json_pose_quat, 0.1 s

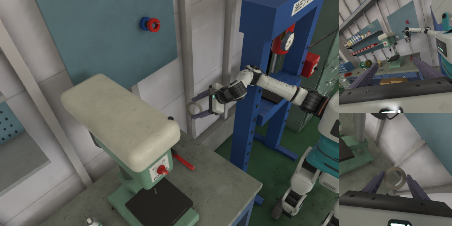R 470 -611 1270, 22 -72 -66, -71 -58 40, 81. L 362 350 1336, 37 -93 -7, -91 -35 -23, 128. Camera 1128 3 2107, -46 -56 -69, -71 70 -10
{"right": {"position": [0.470, -0.611, 1.270], "rotation": [0.326, 0.853, -0.321, 0.250], "gripper": 0.081}, "left": {"position": [0.362, 0.350, 1.336], "rotation": [0.315, 0.555, -0.476, 0.605], "gripper": 0.128}}

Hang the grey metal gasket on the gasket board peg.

{"right": {"position": [0.469, -0.635, 1.320], "rotation": [0.374, 0.837, -0.298, 0.268], "gripper": 0.071}}
